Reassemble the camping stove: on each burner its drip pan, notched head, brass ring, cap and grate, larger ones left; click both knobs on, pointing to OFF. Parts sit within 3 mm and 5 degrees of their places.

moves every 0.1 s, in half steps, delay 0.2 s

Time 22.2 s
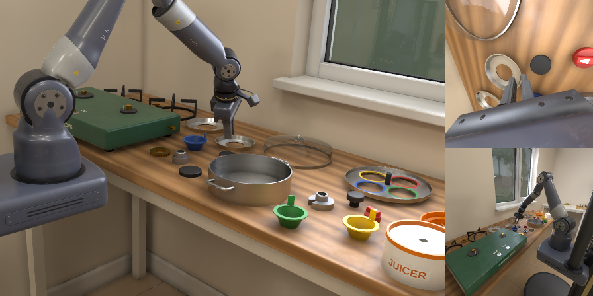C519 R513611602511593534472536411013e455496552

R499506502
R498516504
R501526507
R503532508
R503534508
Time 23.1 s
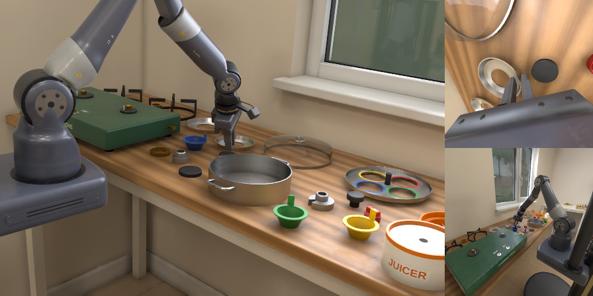C519 R514621605511593534471536411013e460501556

R500500500
R500498500500500500487
hold
hold
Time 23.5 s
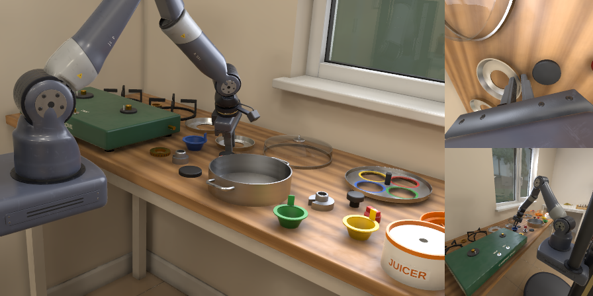C519 R514621605511593534471536411008e461502557

hold
hold
hold
R499484497
R496466498
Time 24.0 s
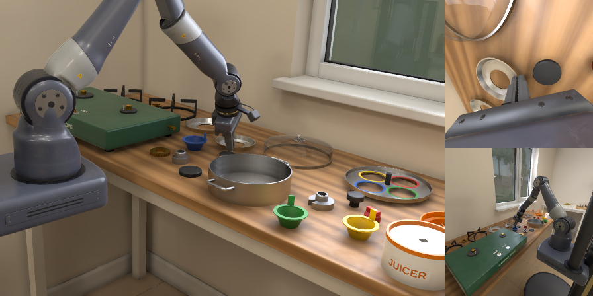C519 R514621605511593534471536411003e461502557

R485440500501496498500
R469422502500494500500
R448422504500490500500
R430432507500486500500
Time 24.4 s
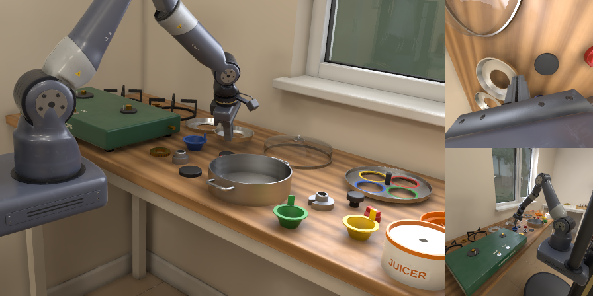C519 R512612605511593535473536411003e456498555

R415446510500484500500
R406458512500482500500
R401470513502482501500
R401478513501480503500
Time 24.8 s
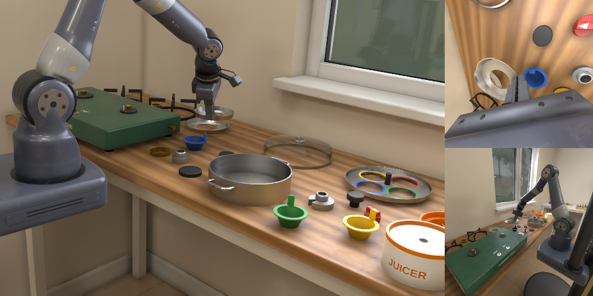C519 R494597608507593535484536408003e439487549

R402484511499480502500
R401488513500480500500
R401488513500482500500
R401490513502482501500
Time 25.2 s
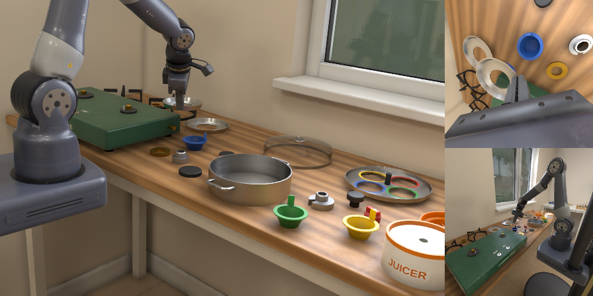C519 R471594611501593536498536407003e426482545

R399492512501480503500
R402492511499480502500
R408494511500482500500
R422498510502484501500
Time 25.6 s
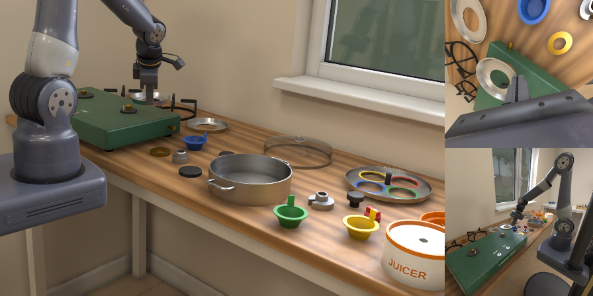C519 R449592614496594535512535407003e417480540

R446502505501490503500
R468504504501494503500
R487504501
hold
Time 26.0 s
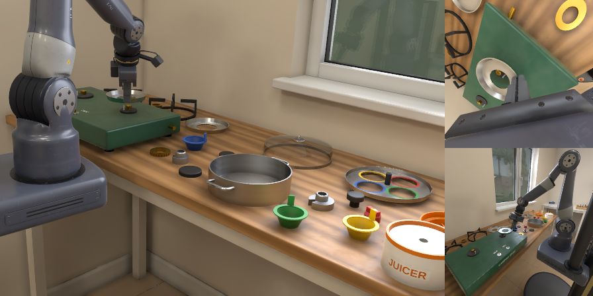C519 R436592616492593535520536409003e414479539

R501498498500500500500
hold
hold
hold
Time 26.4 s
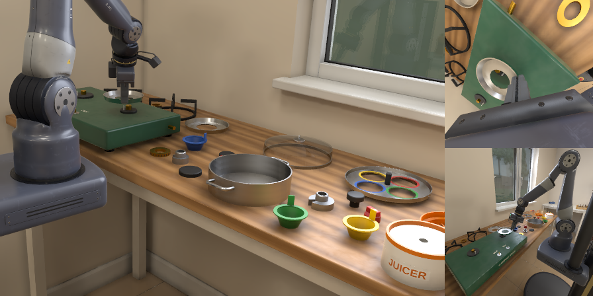C519 R436592616492593535520536409003e414480539

hold
R502500501
hold
R503500499
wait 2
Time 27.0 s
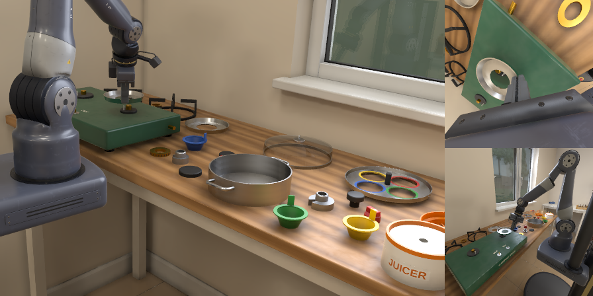C519 R436593616492593535520536409003e414480539

hold
R503500508
R507504518
R511518524
R512528523
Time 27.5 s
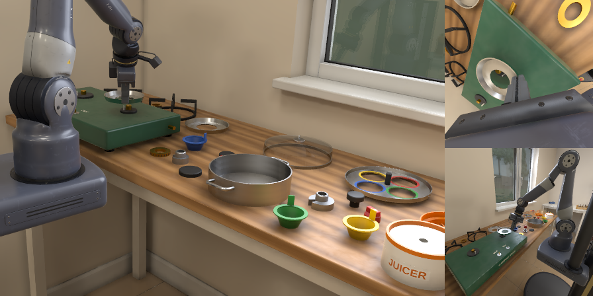C519 R437593617492593535520536409003e415480542

R507530514
R503526503
R501522498
R501520498
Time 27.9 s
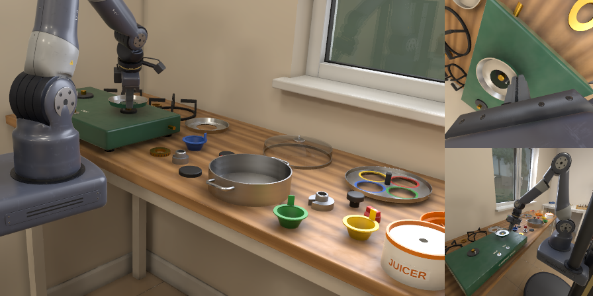C519 R438599621492593535520536409003e419482549

R501516498
R501514498
hold
hold
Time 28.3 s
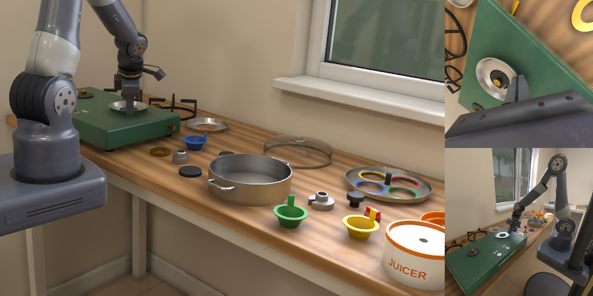C519 R439603621492593535520536409003e420483551

R499500497
hold
R501500498500500500510
hold
hold
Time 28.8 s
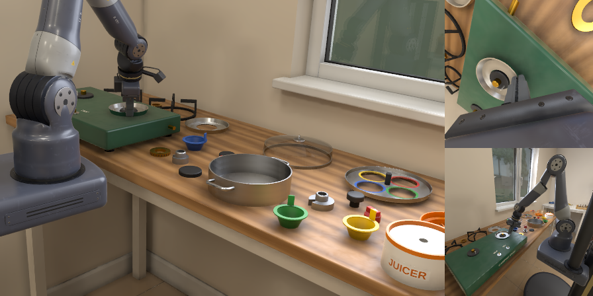C519 R439604621492593535520536409003e420483552

hold
R499496497
R500482496
R507468494
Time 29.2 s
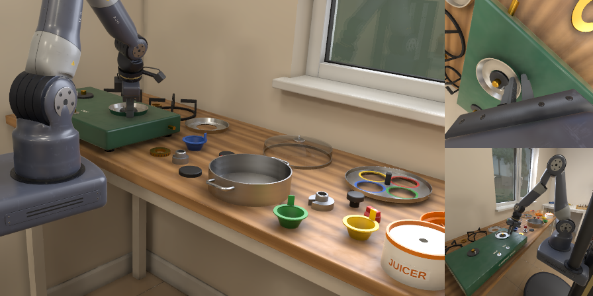C519 R439604621492593535520536409013e420483552

R535464504
R565468516
R587482526
R598498530
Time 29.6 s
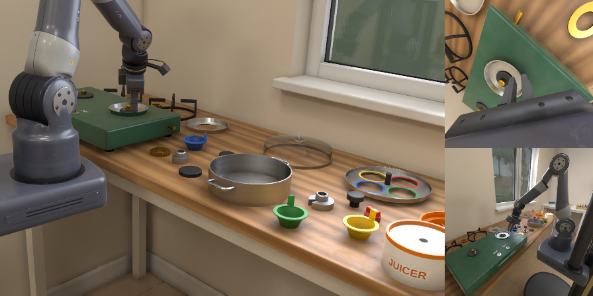C519 R446597622492593535520536409013e421482549

R602508532
R603512533
R603516533
R602518532501500498500
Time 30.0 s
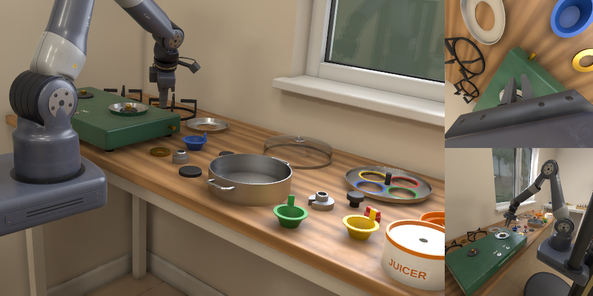C519 R465597629492593535520536409013e430486556

R600522531
R596528530
R589538527
R571542521
